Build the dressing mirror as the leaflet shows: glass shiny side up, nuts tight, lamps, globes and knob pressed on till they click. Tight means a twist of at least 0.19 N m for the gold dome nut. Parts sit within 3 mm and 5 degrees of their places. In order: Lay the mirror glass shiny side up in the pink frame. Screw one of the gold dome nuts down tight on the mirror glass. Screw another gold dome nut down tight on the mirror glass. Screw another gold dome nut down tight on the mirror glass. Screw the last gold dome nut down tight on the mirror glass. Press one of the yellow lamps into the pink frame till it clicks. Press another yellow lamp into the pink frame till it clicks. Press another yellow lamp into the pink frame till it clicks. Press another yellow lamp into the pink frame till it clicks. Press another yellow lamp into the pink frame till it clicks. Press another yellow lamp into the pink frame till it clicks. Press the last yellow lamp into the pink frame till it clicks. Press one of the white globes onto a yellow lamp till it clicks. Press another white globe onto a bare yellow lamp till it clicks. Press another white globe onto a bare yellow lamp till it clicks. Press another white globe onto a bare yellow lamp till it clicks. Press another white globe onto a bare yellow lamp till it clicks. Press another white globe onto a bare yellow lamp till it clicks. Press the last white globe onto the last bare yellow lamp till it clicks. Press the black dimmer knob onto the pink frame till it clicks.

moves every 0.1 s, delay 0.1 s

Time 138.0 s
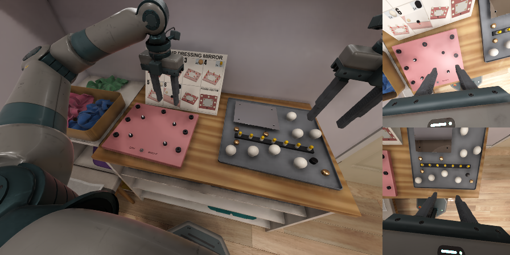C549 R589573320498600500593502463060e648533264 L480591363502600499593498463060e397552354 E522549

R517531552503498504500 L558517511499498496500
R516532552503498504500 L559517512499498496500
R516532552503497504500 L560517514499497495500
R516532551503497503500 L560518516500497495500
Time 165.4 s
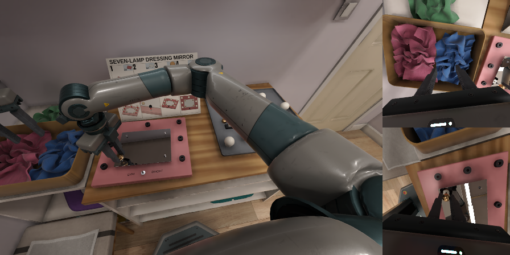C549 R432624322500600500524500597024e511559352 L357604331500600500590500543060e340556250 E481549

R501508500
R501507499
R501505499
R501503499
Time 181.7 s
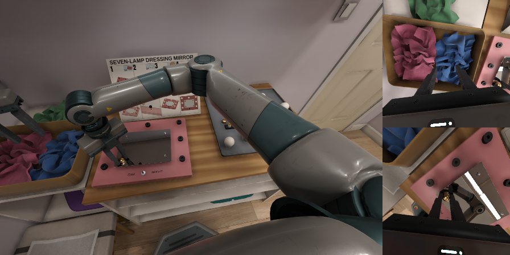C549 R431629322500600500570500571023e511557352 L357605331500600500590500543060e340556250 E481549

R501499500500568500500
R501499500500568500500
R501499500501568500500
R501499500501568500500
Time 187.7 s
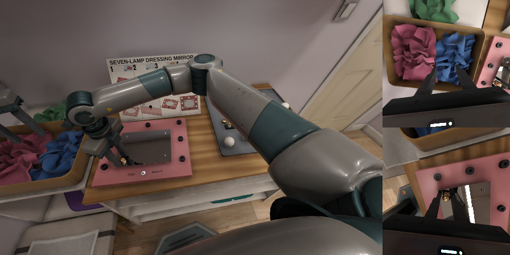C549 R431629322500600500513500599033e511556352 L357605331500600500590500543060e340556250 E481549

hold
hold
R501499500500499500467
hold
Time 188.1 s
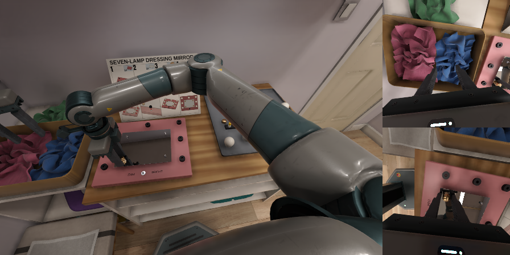C549 R431629322500600500484500599033e511556352 L357605331500600500590500543060e340556250 E481549

hold
hold
R502499499500504500500
R502499499500523500500
R502499499500545500500
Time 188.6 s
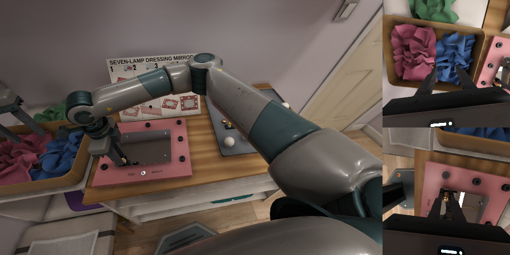C549 R431629322500600500485500599024e511556352 L357605331500600500590500543060e340556250 E481549

R502499499500560500500
R502499499500566500500
R502499499500567500500e499508499
R501499499500568500500
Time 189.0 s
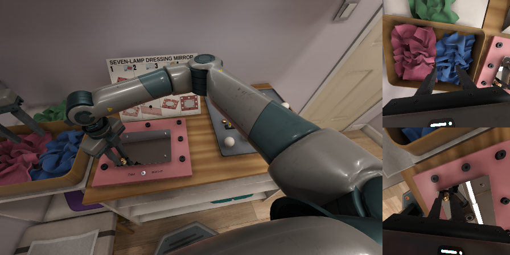C549 R431629322500600500546500589024e511557352 L357605331500600500590500543060e340556250 E481549

R501499499500568500500
R501499499500568500500
R501499499500568500500
R501499499500568500500
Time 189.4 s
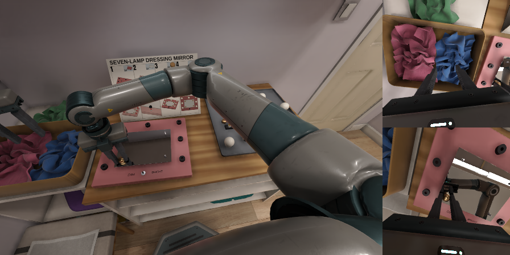C549 R431630322500600500596500527024e511559352 L357605331500600500590500543060e340556249 E481549

R501499499500568500500
R501499499500568500500
R501499499500568500500
R501499499500568500500
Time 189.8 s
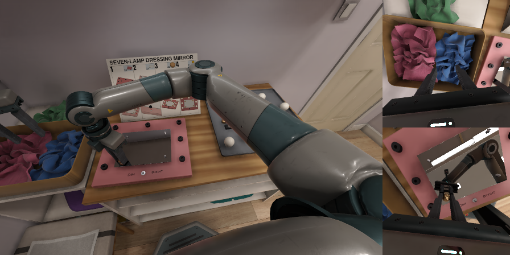C549 R431630322500600500585500447024e511561352 L357605331500600500590500543060e340556249 E481549

R501499499500568500500
R501499499500568500500
R501499499500568500500
R501499499500568500500e500513498
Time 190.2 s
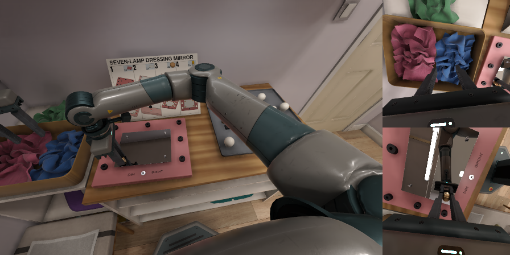C549 R431630322500600500518500402024e511563351 L357605331500600500590500543060e340556249 E481549

R501499499500568501500
R501499499500568501500
R501499499500568501500
R501499500500568500500
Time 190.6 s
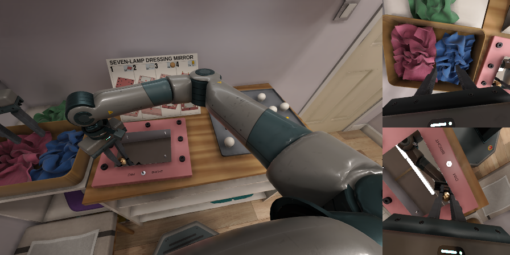C549 R432630322500600500440500420024e511567351 L357605331500600500590500543060e340556249 E481549

R501499500500568500500
R501499500500568500500
R501499500500568500500
R501499500500568500500
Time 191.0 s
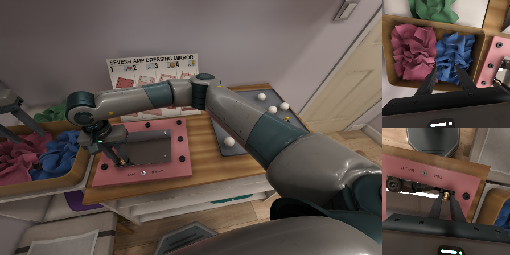C549 R431630322500600500400500491024e511571350 L357605331500600500590500543060e340556250 E481549

R501499500500568500500
R501499500500564500500
R501499500500545500500
hold
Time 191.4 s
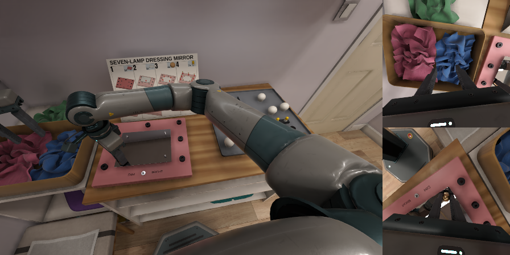C549 R431630322500600500425500566024e511575349 L357605331500600500590500543060e340556250 E481549

hold
hold
hold
R501499500500500500515
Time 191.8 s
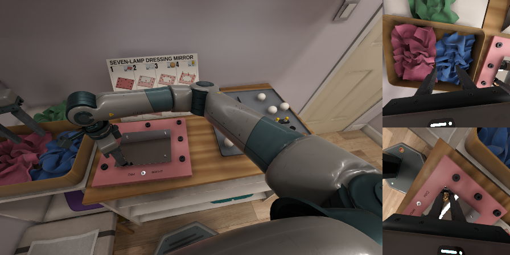C549 R431630322500600500440500580024e511576349 L357605331500600500590500543060e340556250 E481549

R501499500500500500509
R502499499
hold
R502499499500499500500
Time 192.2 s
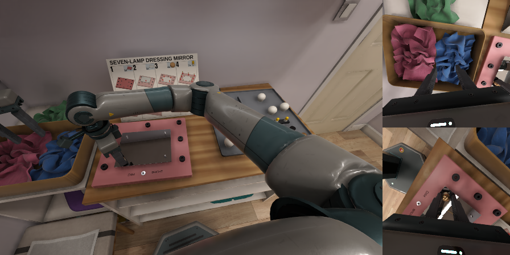C549 R431630322500600500440500580033e511576349 L357605331500600500590500543060e340556250 E481549

R501499499500492500500
R501499499500482500500
R501499499500465500500
R501499499500449500500
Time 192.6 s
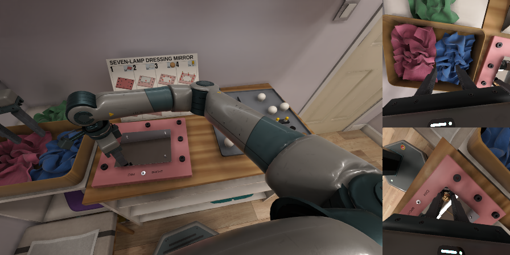C549 R431630322500600500433500574033e511575349 L357605331500600500590500543060e340556250 E481549

R501499500500439500500
R501498500500435501500
R501499500500434501500
R501499499500434501500
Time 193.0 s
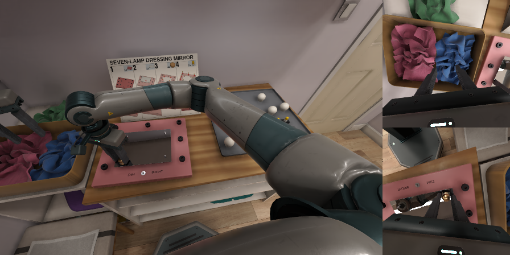C549 R431630322501600500401501516033e511571350 L357605331500600500590500543060e340556250 E481549

R501499499500434500500
R501499499500434500500
R501498499500434500500
R502498499500434500500
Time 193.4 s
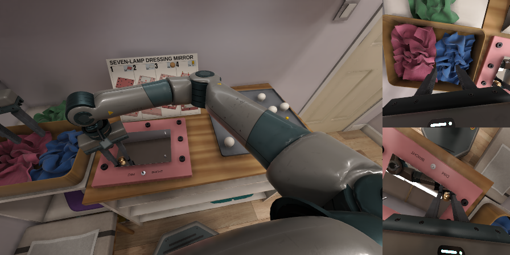C549 R431630322500600500420500440033e511567351 L357605331500600500590500543060e340556250 E481549

R502499499500433500500
R501499500500433500500
R501499500500434500500
R501499499499434500500
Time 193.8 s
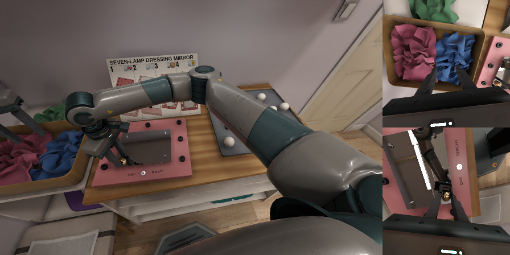C549 R432630322500600501489501401033e511564351 L357605331500600500590500543060e340556250 E481549

R501499499499434500500
R501499500500434500500
R501499500500434500500
R501499499500434500500
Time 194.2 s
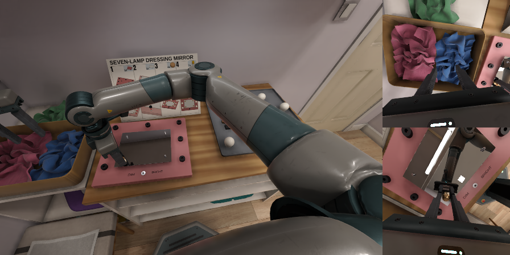C549 R431630322500600500564500423033e511561352 L357605331500600500590500543060e340556250 E481549

R501499499500434500500
R501499499500434500500
R502499499500434500500
R502499499499433500500
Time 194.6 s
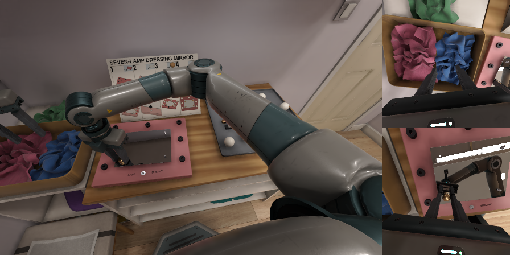C549 R431630322500600501600500493033e511559352 L357605331500600500590500543060e340556250 E481549

R501499500500433500500
R501499500500434500500
R501499500500434500500
R501499499500434500500
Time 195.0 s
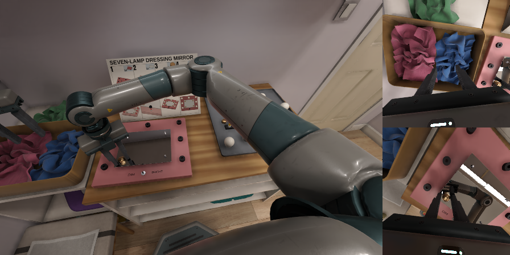C549 R431630322500600500574500567033e511557352 L357605331500600500590500543060e340556250 E481549

R501499499500434500500
R501499499500437500500
R501499499500456500500
hold
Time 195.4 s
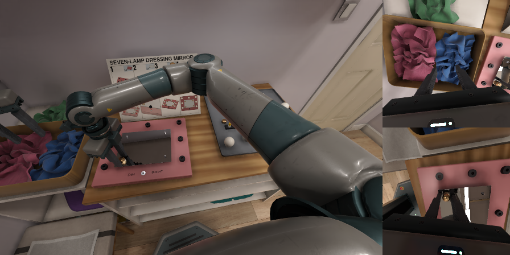C549 R431630322500600500503500600033e511556352 L357605331500600500590500543060e340556250 E481549

R501499500500493500500
R502499500500499500467
hold
hold
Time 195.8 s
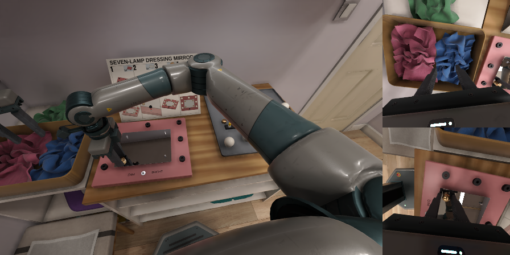C549 R431630322500600500484500599031e511556352 L357605331500600500590500543060e340556250 E481549

hold
R501499499501503500500
R501499499501521500500
R501499499500542500500
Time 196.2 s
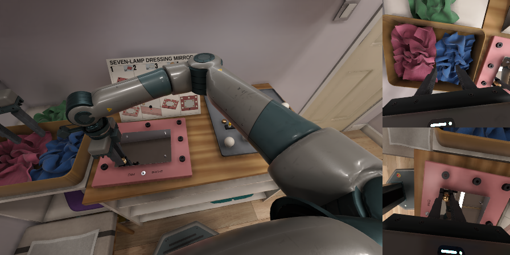C549 R431630322500600500487500599023e511556352 L357605331500600500590500543060e340556250 E481549

R501499499500557500500
R501499499500563500500
R501499499500564500500
R501499499500564500500e499508499
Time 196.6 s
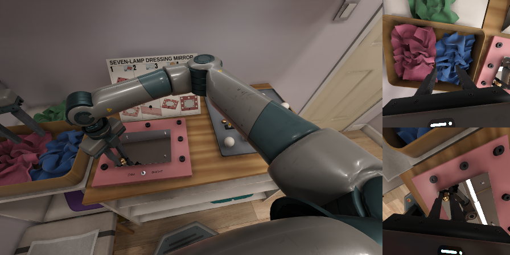C549 R431630322500600500551500586023e511556352 L357605331500600500590500543060e340556249 E481549

R501499499501564500500
R501499499501564500500
R501499499500565500500
R501499499500565500500
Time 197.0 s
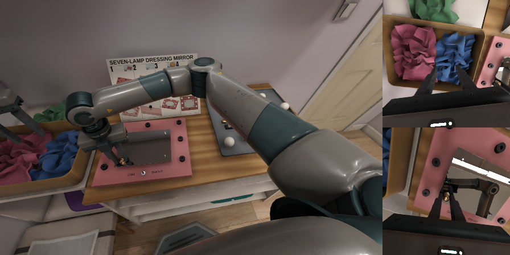C549 R431630322500600500597500525023e511558352 L357605331500600500590500543060e340556249 E481549

R501499499500564500500
R501499499500564500500
R501499499500564500500
R501499499500565500500
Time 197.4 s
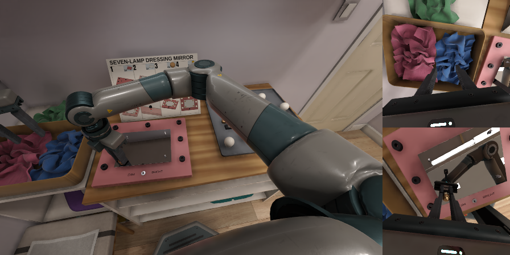C549 R431630322500600500586500449023e511560352 L357605331500600500590500543060e340556249 E481549

R501499499500565500500
R501498499500565500500
R501499500501565501500e501511499
R502499500501565500500
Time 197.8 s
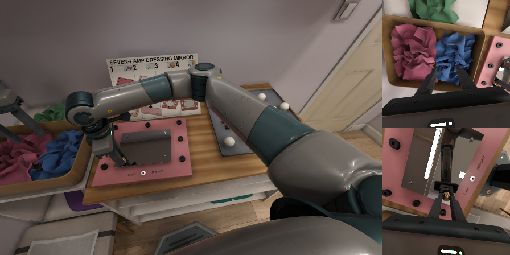C549 R431630322500600500526500403025e511562351 L357605331500600500590500543060e340556249 E481549

R502499499500565500500
R502499499500561500500
R501499499500543500500
R501499499500523500500
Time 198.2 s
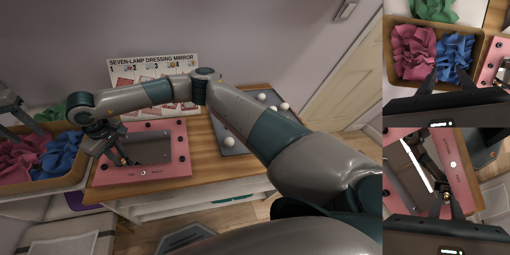C549 R432630322500600500453500412025e511566351 L357605331500600500590500543060e340556249 E481549

hold
hold
hold
R501499499500501500515
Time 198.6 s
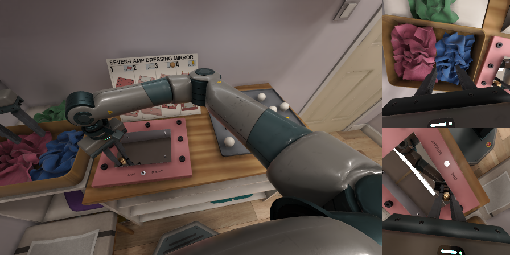C549 R431630322500600500443500418024e511566351 L357605331500600500590500543060e340556250 E481549

R501499499500501500513
hold
hold
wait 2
R501491500
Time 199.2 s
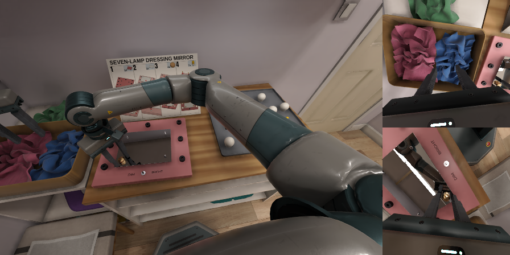C549 R431630322501600500442500419037e511566351 L357605331500600500590500543060e340556250 E481549

R502482500
R506471502
R512465505500498500500
R518471508500492500500
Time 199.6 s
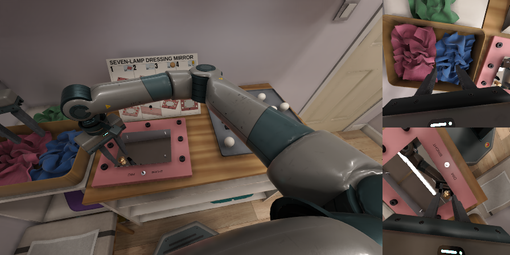C549 R432623322500600500442500419037e511563351 L357605331500600500590500543060e340556250 E481549

R523483511500485500500
R529494515500479500500
R535498518500477500500
R539499520500477500500
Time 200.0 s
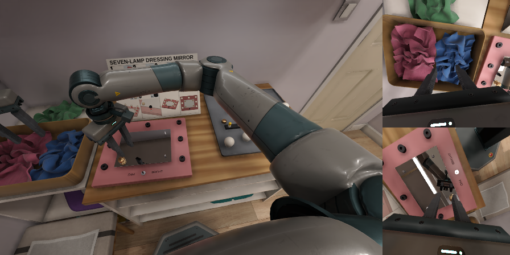C549 R440618327500600500458500409037e518559355 L357605331500600500590500543060e340556250 E481549

R540499520500477500500
R540499520500477500500
R540499520500477499500
R540499520500477499500
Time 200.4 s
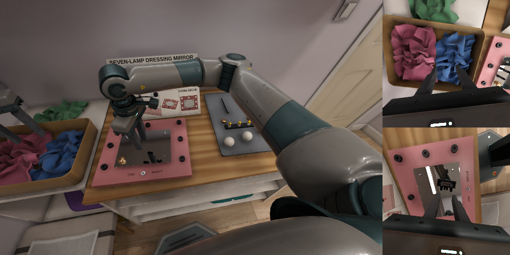C549 R454618334499600501485500401037e533559359 L357605331500600500590500543060e339556249 E481549

R540499520500477499500
R540499520500478500500
R539499520500478500500
R539499520500477500500
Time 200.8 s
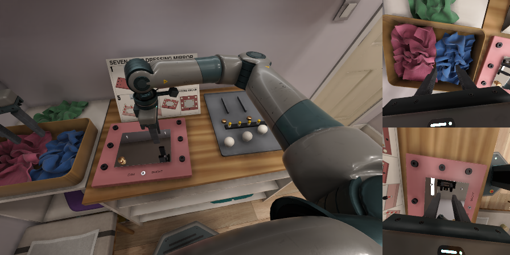C549 R468617341500600501513501401037e548558361 L357605331500600500590500543060e339556249 E481549

R540499520500477499500
R540499520500477499500
R540499521500477499500
R540499521500477500500
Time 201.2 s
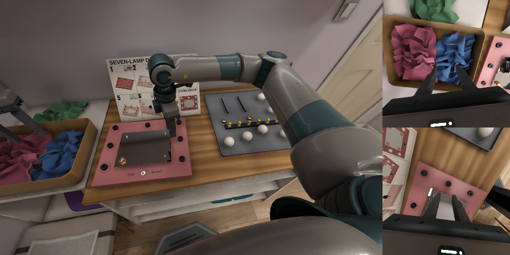C549 R481617348500600501540501408037e563558361 L357605331500600500590500543060e339556249 E481549

R540500520500477500500
R540500520500477500500
R539499520500477500500
R539499520500477499500
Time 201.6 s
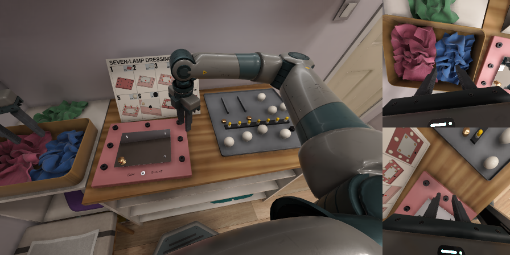C549 R495618356500600500564501423037e578558359 L357605331500600500590500543060e339556249 E481549

R540499520500477499500
R540499520500477499500
R540499520500478500500
R538499520500478500500
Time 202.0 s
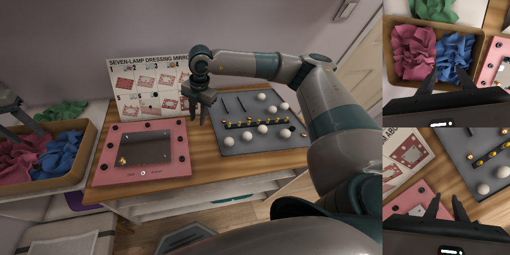C549 R508617363500600500583500445037e591557355 L357605331500600500590500543060e339556249 E481549

R537500519500477500500
R534500517500477500500
R532501516500477500500
R528501514501477499500
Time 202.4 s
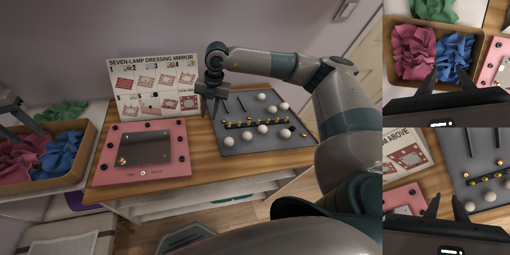C549 R521618369499600500595500470037e602557350 L357605331500600500590500543060e339556249 E481549

R526501513501477499500e515496492
R523501511501477500500
R522502511500478500500
R525504513500482500500
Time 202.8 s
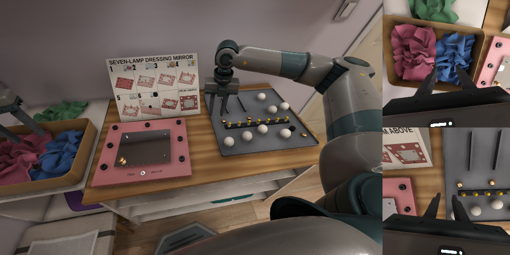C549 R530618374500600500600500497037e609556346 L357604331500600500590500543060e339556249 E481549

R529508515500488500500
R530512515500493500500
R527516513
R519516509
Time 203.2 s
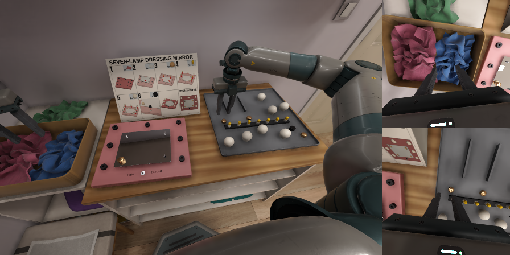C549 R539621379500600500599500512037e615557343 L357604331500600500590500543060e339556249 E481549

R510513505
R504507501
hold
hold
